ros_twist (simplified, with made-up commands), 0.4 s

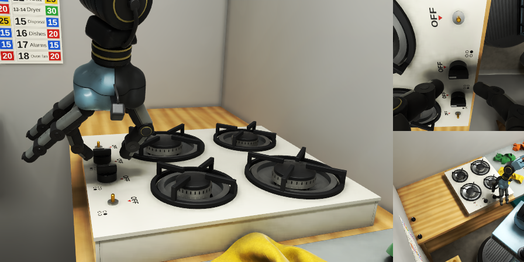R 391 -136 124, 8 31 -95, -93 37 4, 45, tips 0 -35 176, 30 125 157, 0 33 178, -30 124 158. Camera 110 -737 365, 60 74 -30, 78 -62 4

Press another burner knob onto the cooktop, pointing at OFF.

twist: {linear: {x: 0.092, y: 0.138, z: 0.049}, angular: {x: -0.02, y: 0.01, z: 0.02}}
gripper: {position: 0.046}
thumb: {thumb_x: 0.000, thumb_y: 0.000, thumb_z: 0.000}
index: {index_x: 0.000, index_y: 0.000, index_z: 0.000}
middle: {middle_x: 0.000, middle_y: 0.000, middle_z: 0.000}
ring: {ring_x: 0.000, ring_y: 0.000, ring_z: 0.000}
